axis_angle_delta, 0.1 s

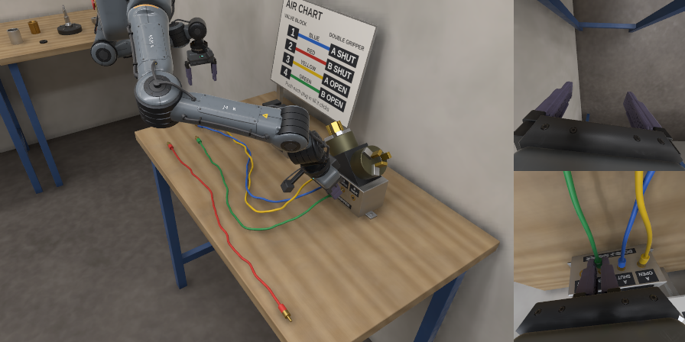R 374 -662 61, 51 9 -85, -17 99 0, 13. L 258 190 42, 0 0 -100, -100 -1 0, 94. Base. Camera -115 -1340 747, 30 74 -61, 93 -38 -1

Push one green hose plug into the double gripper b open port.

right position: 0.6 0.1 0.0; gripper: 0.0
left position: 0.0 0.0 0.0
base: 0.0 0.0 0.0
